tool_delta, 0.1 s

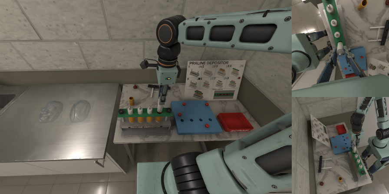R 74 374 335, 1 100 0, -3 0 100, 25. Base. Camera 647, 0 74 68, 100 0 0

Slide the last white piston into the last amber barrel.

R499500501500500500492
